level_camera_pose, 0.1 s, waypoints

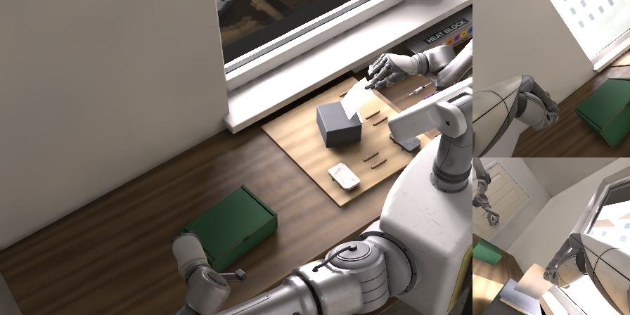R 275 1418 1486, -80 58 -15, -56 -82 -11, 0, tips 17 43 134, 19 54 135, 7 49 68, -11 47 60. L -233 1402 922, -21 86 46, 36 50 -79, 0, tips 17 -44 134, 25 -55 135, 7 -53 135, -11 -44 65. Base. Camera 2383, -6 75 66, 100 8 0
R569854622420558485444418489000t500500500i500500500m500500500r500500500 L442850480479586546536550421000t500500500i500500500m500500500r500500500 B500500500

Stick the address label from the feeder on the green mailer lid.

R569848621419557485444418489000t502513495i502486495m500499501 L442850480479587545536550421000t500496499i499503499m500501499
